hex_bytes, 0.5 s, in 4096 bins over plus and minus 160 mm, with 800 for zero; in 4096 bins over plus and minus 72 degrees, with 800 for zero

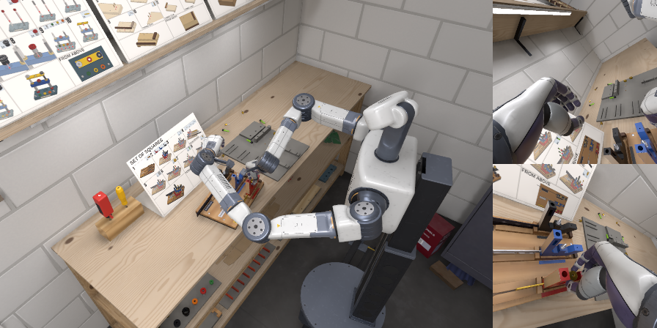R 19 1160 1084, -1 100 -1, -45 0 89, 7, tips 15 31 124, 15 63 125, 6 44 74, -10 40 66, -21 39 59. L -116 989 1107, 11 82 57, -16 58 -80, 18, tips 15 -31 124, 21 -64 125, 4 -63 125, -12 -64 122, -27 -66 110. Base. Camera 1253, 0 70 72, 100 1 0

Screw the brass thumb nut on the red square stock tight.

7FD8018047FD807544D8F8037CE8067F982B804800800800800800800800800800800800800800800800CF1800800800800800800800800800800800800800800800800800800
